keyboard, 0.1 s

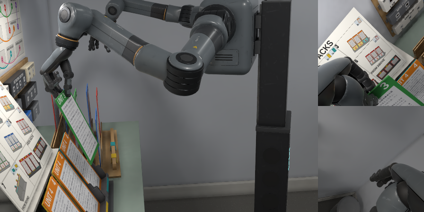R -295 332 2141, 0 100 0, -75 0 66, 96, tips 17 -13 122, 29 106 123, 6 107 125, -18 107 121. L -283 319 1256, 27 96 -10, 96 -27 -6, 0, tips 16 -41 123, 24 -54 124, 6 -54 124, -13 -42 57. Base. Camera 689, -1 28 96, 100 4 0

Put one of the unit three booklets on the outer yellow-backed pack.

L> a2 f7 s23 l1
